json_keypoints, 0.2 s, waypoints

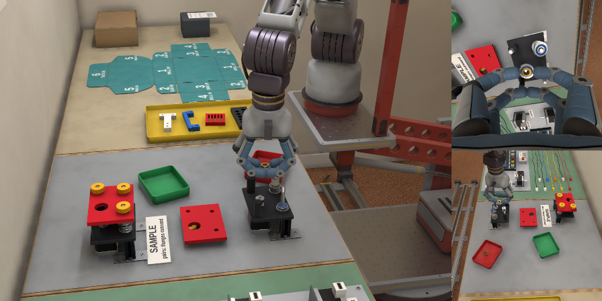R 619 503 931, 0 -2 -100, -98 19 0, 18, tips 18 -17 131, 18 17 130, -18 6 130, -18 -6 130. Camera 839 1392 1502, -14 -86 -50, -99 16 0
{"arm": {"points": [619.7, 505.0, 1050.9, 638.1, 499.6, 930.9, 600.7, 506.6, 930.9], "thumb": [18.5, -16.7, 131.0], "index": [18.4, 17.3, 130.4], "middle": [-18.4, 6.3, 129.7], "ring": [-18.4, -5.8, 129.8]}}

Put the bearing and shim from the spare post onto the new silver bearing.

{"arm": {"points": [601.5, 521.1, 1049.9, 612.4, 522.9, 929.8, 589.4, 517.7, 930.0], "thumb": [18.5, -13.5, 128.7], "index": [18.4, 12.4, 128.1], "middle": [-18.4, 1.6, 127.0], "ring": [-18.4, -1.2, 127.2]}}
